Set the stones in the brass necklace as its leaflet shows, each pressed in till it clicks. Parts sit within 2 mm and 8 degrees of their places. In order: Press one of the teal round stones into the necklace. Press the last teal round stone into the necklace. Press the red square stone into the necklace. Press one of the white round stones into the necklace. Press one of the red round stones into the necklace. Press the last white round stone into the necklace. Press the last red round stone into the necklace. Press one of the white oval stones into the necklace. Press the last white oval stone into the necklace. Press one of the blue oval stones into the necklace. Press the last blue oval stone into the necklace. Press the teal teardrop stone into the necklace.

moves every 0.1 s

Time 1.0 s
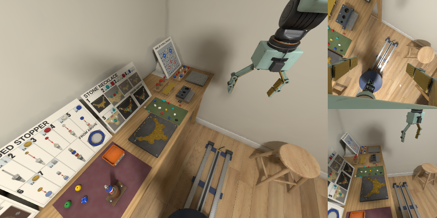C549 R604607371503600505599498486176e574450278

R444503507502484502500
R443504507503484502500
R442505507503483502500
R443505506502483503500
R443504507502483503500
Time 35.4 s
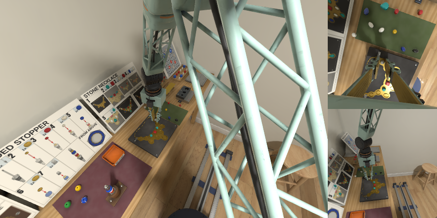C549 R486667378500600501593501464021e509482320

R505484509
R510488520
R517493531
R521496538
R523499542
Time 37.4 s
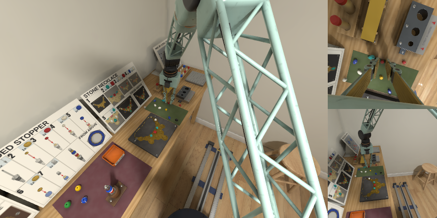C549 R509671422500600501593501464026e526501341

R500505500
R500502500
hold
R500500500500500500474
hold
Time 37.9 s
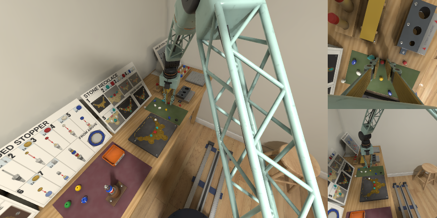C549 R509673422500600501593501464026e525502342

hold
hold
hold
hold
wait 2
R500487500
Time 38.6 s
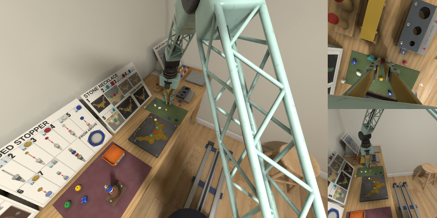C549 R509672422500600501593501464014e525502342

R499475498
R495471488500499500500
R491480477500498500500
R485488464499496500500
R482492455499495500500
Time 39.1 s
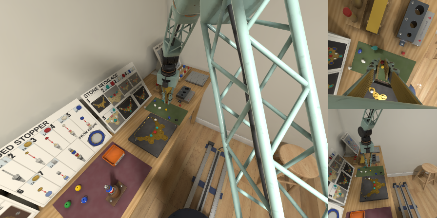C548 R505662411499600503595502468014e524491333

R480497451499495500500
R480499450498496500500
R480500451498496500500
R480501450497495500500
R480500451498495500500
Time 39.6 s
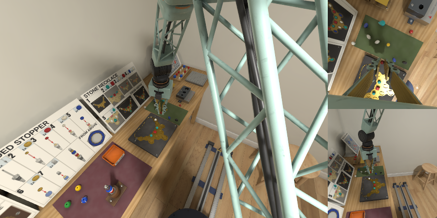C548 R494661385500600503597501476014e516480320

R481503452498495500500
R485507461497496500500
R490510473497497500500
R495508487
hold
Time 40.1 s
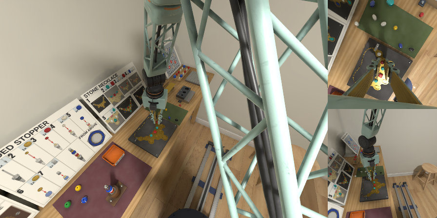C548 R489664370500600501598500481014e510477315

R500501500499500501500
hold
hold
R500505500
R500509500
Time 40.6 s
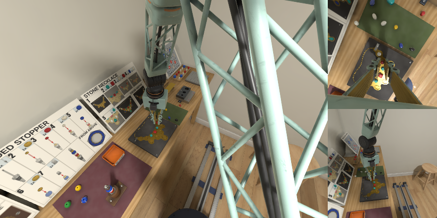C548 R489665371499600501598501481014e510478316

R500511500
R501507500
R500505500
R500505500
R500507500
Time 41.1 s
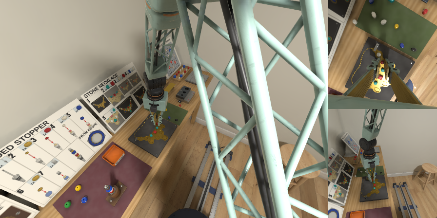C548 R489668371499600501598501481014e510480318

R500509500
hold
hold
R500504500
R500501500500500500510
R500500500500500500506
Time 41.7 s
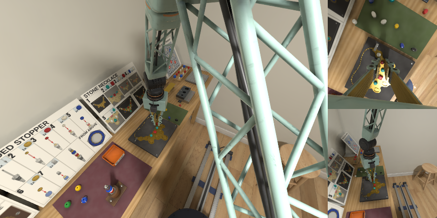C549 R489668370499600501598501481015e510480318

hold
hold
R500499500
R500492500
R499485502500499500505
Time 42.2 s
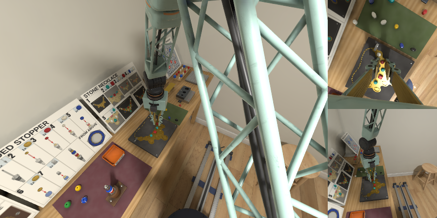C549 R489666370499600501598501481021e510479317

R493484511500495500500
R486488522500489500500
R477494536500483500500
R472496544500479500500
R469499549500476500500
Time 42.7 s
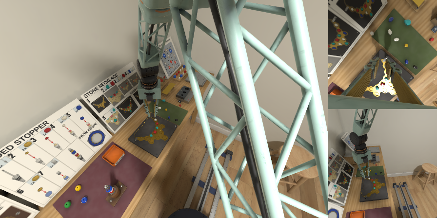C549 R479661386500600500600500508026e507482319

R469500549501476500500
R469501549501476501500
R471501547502477501500
R477502538502481501500
R483501527502487502500
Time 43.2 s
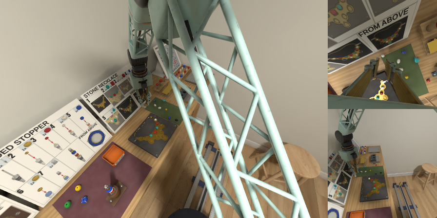C549 R465661409500600498589501546026e500496330

R491501514502494502500
hold
R500500500
R500500500502500501500
hold
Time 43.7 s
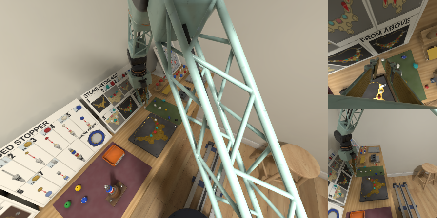C549 R463662411499600500587501549026e499498331

hold
R502511500
R503522500
R502525500
R501518500
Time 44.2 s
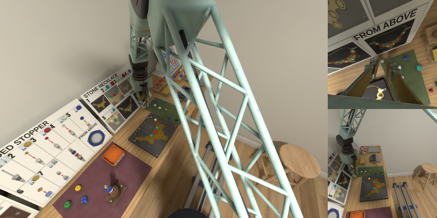C549 R464670411499600500587501549026e499502333

R500511500
R500509500
R500506499
hold
hold
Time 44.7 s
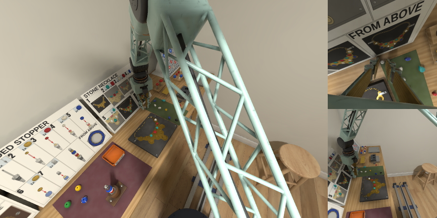C549 R464673411498600500587501549026e498504335

R500500500500500500474
hold
hold
hold
hold
hold
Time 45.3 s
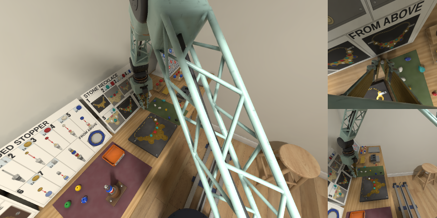C549 R464673411498600500587501549015e498504335

R500488500
R500476500
R500469500
R500473498
R500484488
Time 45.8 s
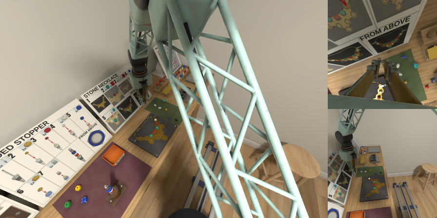C549 R464661410498600501587501549015e500497330

R500493476
R500500461
R500500451
R500499446
R501500445
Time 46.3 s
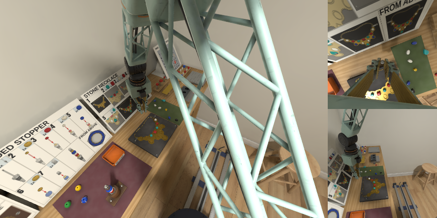C548 R464661388498600503587501548015e499486320

R501500445
R501499446
R500500447
R500500446
R500501446
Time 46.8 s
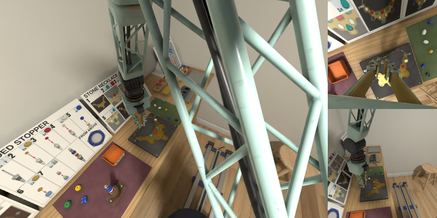C549 R464661359498600502587500549015e497476306

R501503447
R501508458
R500511471
R500508486
R499503495
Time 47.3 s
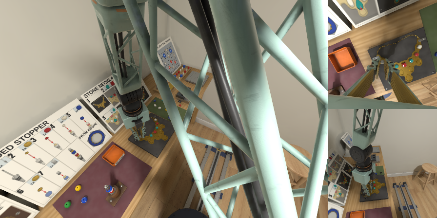C548 R465664343499600501587501549015e493473300

R500500500
hold
hold
hold
R500505500
R500509500
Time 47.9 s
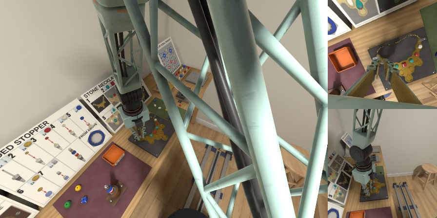C548 R465665343499600500587501549015e493473301

R500511500
R500508500
R500506500
R499505501
R499507501
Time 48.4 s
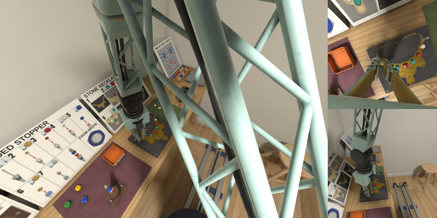C548 R465668343499600500587501549015e491476303

R499508501
hold
hold
R499504500
R500501500500500500510
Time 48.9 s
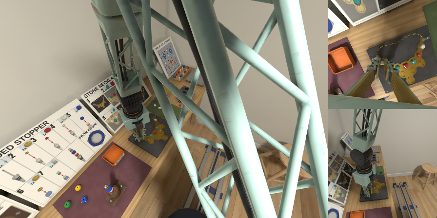C548 R465668343499600500587501549014e491476303

R500500500500500500506
hold
hold
hold
hold
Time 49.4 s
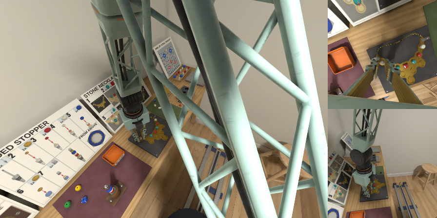C549 R465668343499600500587501549021e491476303

hold
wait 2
R500493500
R500488500500500500479
R500490500
R499498501
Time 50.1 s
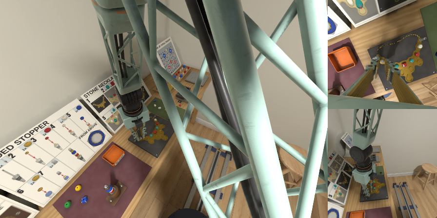C548 R465665343499600500587501549020e493473301

R499504501
R500504500
R500505500
R500505500
R500505500
